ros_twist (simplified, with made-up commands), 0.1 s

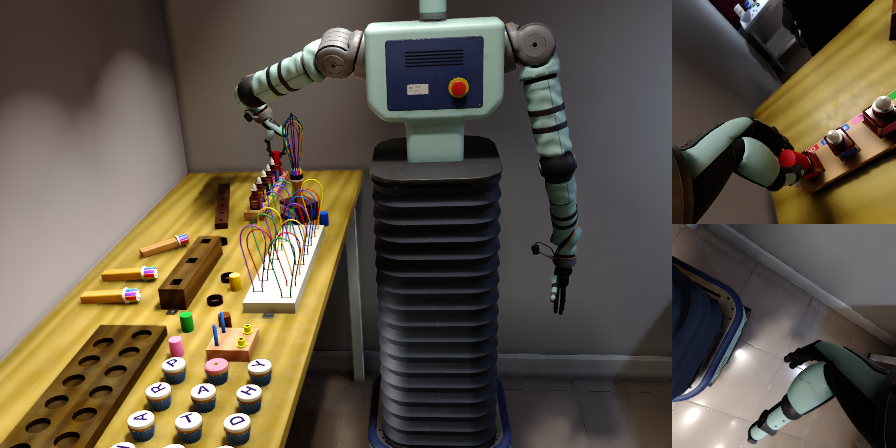R 56 -335 555, -67 24 -70, 64 -27 -72, 81, tips 13 -10 103, 18 89 104, 3 90 105. L 414 505 920, -3 19 -98, -16 97 19, 19, tips 17 -24 104, 20 -56 105, 4 -54 104. Base. Camera -1852 30 1588, 92 12 -37, 10 -99 -6

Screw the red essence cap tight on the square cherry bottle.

right_twist: {linear: {x: 0.000, y: 0.000, z: 0.000}, angular: {x: 0.00, y: 0.00, z: 0.00}}
right_gripper: {position: 0.081}
right_thumb: {thumb_x: 0.000, thumb_y: 0.000, thumb_z: 0.000}
right_index: {index_x: 0.000, index_y: 0.000, index_z: 0.000}
right_middle: {middle_x: 0.000, middle_y: 0.000, middle_z: 0.000}
left_twist: {linear: {x: 0.000, y: 0.000, z: 0.000}, angular: {x: 0.00, y: 0.00, z: 0.00}}
left_gripper: {position: 0.018}
left_thumb: {thumb_x: 0.029, thumb_y: 0.032, thumb_z: 0.000}
left_index: {index_x: 0.002, index_y: -0.029, index_z: 0.001}
left_middle: {middle_x: 0.001, middle_y: -0.021, middle_z: 0.000}
cmd_vel: {linear: {x: 0.000, y: 0.000}, angular: {z: 0.00}}
